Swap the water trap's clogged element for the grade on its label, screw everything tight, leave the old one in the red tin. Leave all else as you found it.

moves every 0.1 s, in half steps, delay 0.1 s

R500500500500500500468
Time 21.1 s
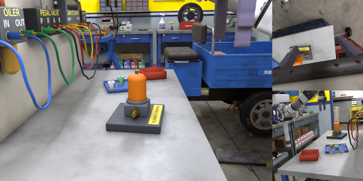C517 R538512360499600500496500400110e533473447

R499502502500516500500
R495504505500538498500e509492510
R489506513500568498500e504504517
R480508519500592498500e504514522
R472514528500606500500e510510532
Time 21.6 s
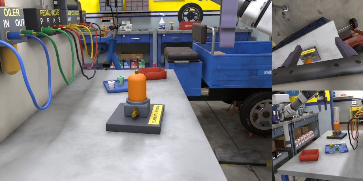C517 R537513361500600500463500407086e534472449

R464520538500610500500e521502542
R456522546500612500500e520510546
R448526555500612500500e527508551
R443530560502610500500e527512551
R442530562502610500500e527514549
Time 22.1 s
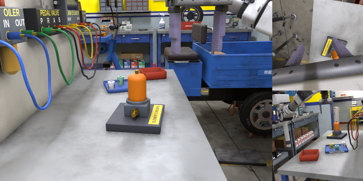C517 R525520375500600500401500488078e540475462

R442528562500612500500e530508546
R440528563500612500500e523518544
R440528565500610500500e522518538
R440530563500610500500e527504532
R443526560502612500500e520512528
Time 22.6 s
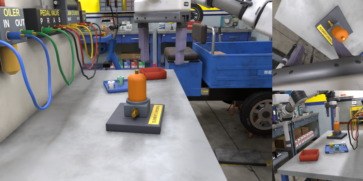C517 R510527391500600500435501576078e547478473

R450522554502612500500e514514521
R458520544500610498500e516500514
R464514538500610500500e511504512
R476506527502598500500e502510508
R484504517502580500500
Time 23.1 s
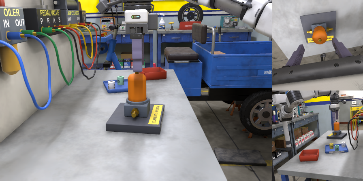C517 R500531401500600500517500599078e549480476

R492502508500552500500
R497500503500524500500
hold
hold
R502500500500502500488
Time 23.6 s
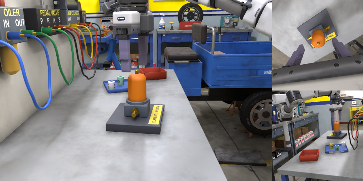C517 R498532403500600500547500588078e550480477

R504502499500518500500
R505506497500536500500e499508502
R507514496500558500500e495518503
R507524496500574500500e499508502
R504532499502584500500e502496501
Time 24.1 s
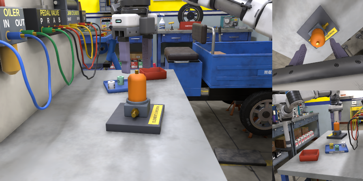C517 R500534402500600500576500565066e550481477

R502538500501584498500e495518505
R500546500500584498500e491528504
R500550500500582500500e497516505
R500544500500570500500
R500534500500554500500
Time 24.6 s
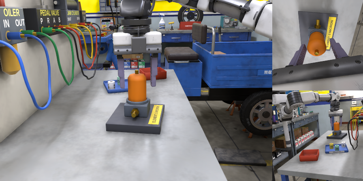C517 R500545402500600500600500500066e549484478

R500520500500530500500
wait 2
R500500500
hold
R498500500
R497500503500500500465
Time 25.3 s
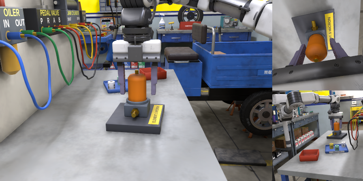C517 R500548402500600500599500487066e549483478

R497500503
hold
hold
hold
hold
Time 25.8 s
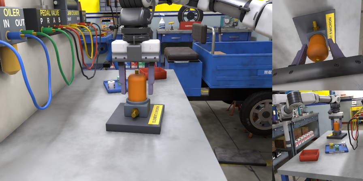C517 R499548403500600500599500487046e549484478

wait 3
R500506500
R500512500
R500516500500496500500
R500520500500492500500
R500520500500478500500
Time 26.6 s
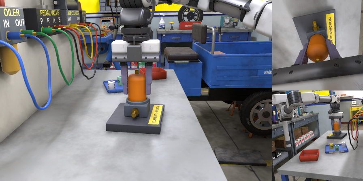C517 R499548403500600500599500488046e549484478

R500520500500464500500
R500520500500444500500
R500520500500432500500
R500520500500450500500
R500520500500478500500
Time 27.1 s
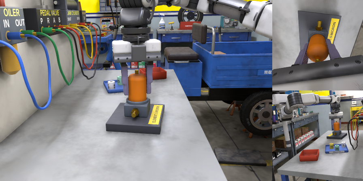C517 R500548403500600500598500522046e548486478

hold
hold
R500518500500454500500
R500516500498410500500
R500516500499386502500
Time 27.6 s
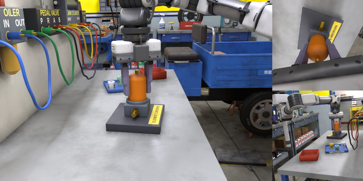C517 R500548403500600500587500549046e547489478

R500514500499384502500e494542508
R500512500499384502500
R500510500499384502500
R500508500497382503500
R500508500496382501500
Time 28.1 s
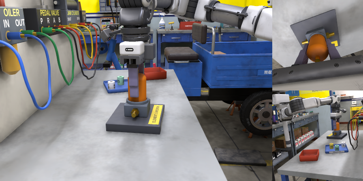C517 R500548403501600501516499599046e546494479

R500506500496384501500
R500504500496384501500
R500502500496384501500
R500500500496384501500
R500500500496384501500
